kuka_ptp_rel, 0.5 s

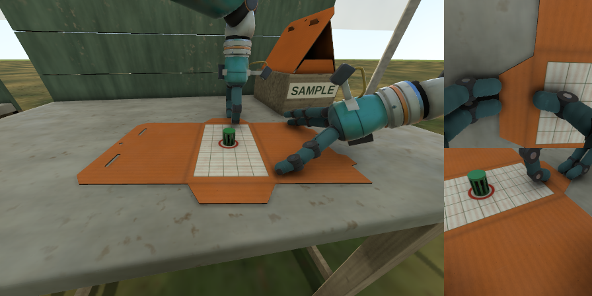R joints 27 50 -13 122 77 -51 58, 457 -118 827, 37 77 -51, 91 -41 4, 126, tips 0 -102 125, 12 102 129, -12 103 128. L joints 111 21 -86 53 -81 82 -125, 568 -32 822, -7 1 -100, -100 0 7, 29, tips 0 23 130, 12 -24 132, -12 -24 132. Torso joints 415. Base. Head 0 32. Camera 189 0 968, 85 0 -52, 0 -100 0

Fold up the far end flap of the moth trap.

R: PTP_REL {A1 -0.09, A2 0.01, A3 0.00, A4 0.11, A5 -0.08, A6 0.03, A7 0.05}
R: SET_middle({middle_x 0.0, middle_y -0.1, middle_z 1.1})
L: PTP_REL {A1 0.50, A2 0.59, A3 0.21, A4 1.03, A5 0.21, A6 0.42, A7 0.55}
L: GRIP(13.6)
L: SET_index({index_x 0.0, index_y 2.7, index_z -0.6})
L: SET_middle({middle_x 0.0, middle_y 2.2, middle_z -1.3})
